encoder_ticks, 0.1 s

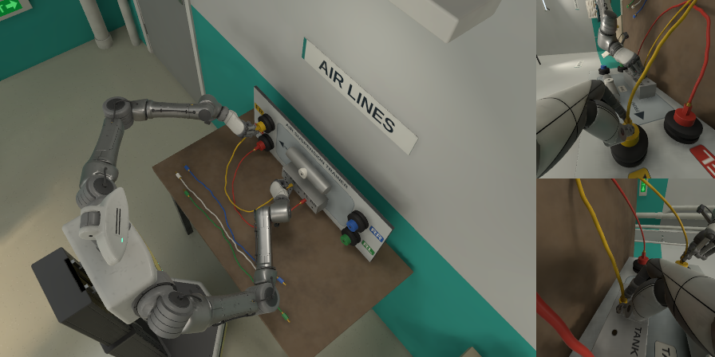R joints 42 19 -51 82 33 -31 -54, 762 39 863, 81 8 -58, -10 100 0, 0, tips 17 39 134, 18 62 137, 7 49 67, -11 46 60. L joints 53 68 -54 96 110 -28 -101, 761 286 1019, 81 -14 -57, 18 98 1, 0, tips 17 -40 133, 17 -64 137, 7 -49 68, -11 -47 60. Torso joints 760. Base. Camera 131 -602 2493, 31 39 -87, 80 -60 1
2522,2262,1468,2977,2421,1697,1429,0,17,39,134,18,62,137,7,49,67,-11,46,60,2648,2820,1437,3144,3303,1724,902,0,17,-40,133,17,-64,137,7,-49,68,-11,-47,60,760,0,0,2048

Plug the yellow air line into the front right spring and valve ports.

2521,2260,1470,2975,2414,1701,1428,0,22,79,115,26,17,112,7,49,67,-11,46,60,2647,2821,1438,3147,3306,1722,902,0,21,-74,116,26,-23,114,7,-49,68,-11,-47,60,760,0,0,2048
